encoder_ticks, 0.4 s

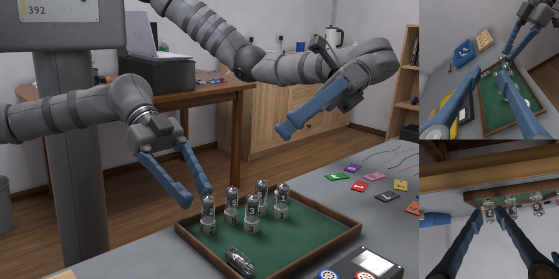R joints 33 1 -67 91 5 -81 84, 586 141 57, 84 21 -50, -25 97 0, 25. L joints 37 36 -5 63 140 -116 94, 611 311 166, 19 -92 -35, -74 10 -66, 33. Camera 1081 -72 346, -85 41 -34, 43 90 1
2429,2059,1285,3082,2101,1121,2999,25,2465,2454,1995,2763,3640,730,3120,33

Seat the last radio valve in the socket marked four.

2500,2013,1374,3035,2257,1014,2922,25,2424,2467,1959,2733,3628,779,3263,33
